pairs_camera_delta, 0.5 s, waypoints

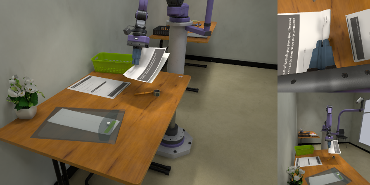R -15 -147 1019, -13 98 17, -88 -19 43, 2. Camera 526, 0 -89 -46

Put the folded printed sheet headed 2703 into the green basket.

position x=-59 y=-107 z=+153 rotation rx=+9.2 ry=+25.4 rz=+12.0 grip=-2
